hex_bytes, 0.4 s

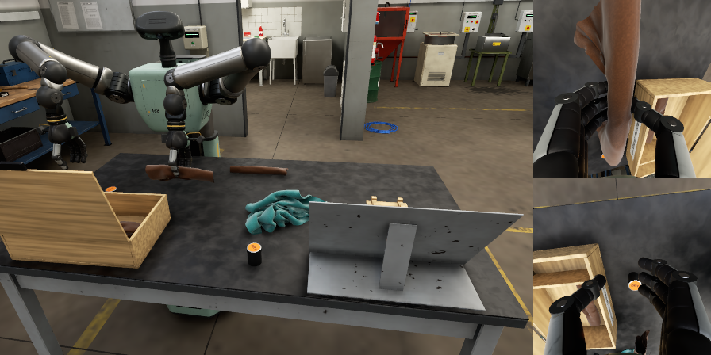R -712 493 1099, 1 100 -1, 17 1 99, 47, tips 0 -33 145, 23 31 147, 0 31 147, -23 31 147. L -324 525 1065, -4 96 -26, -13 -26 -96, 18, tips 0 16 143, 23 -22 146, 0 -21 146, -23 -19 146. Base. Camera 666, -1 46 89, 100 3 0

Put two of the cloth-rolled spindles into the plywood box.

800800800800800800A1980080080080080080080080080080080080076F9247648198157E9F92800800800800800800800800800800800800800800800
